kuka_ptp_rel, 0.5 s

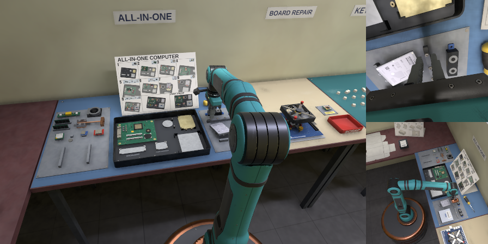R joints 2 -3 112 0 71 80, 612 -19 53, 0 0 -100, 99 14 0, 19. Camera -293 213 786, 75 -8 -65, -7 -100 3

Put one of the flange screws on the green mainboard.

PTP_REL {A1 -0.03, A2 0.43, A3 1.46, A4 0.00, A5 -1.89, A6 0.02}
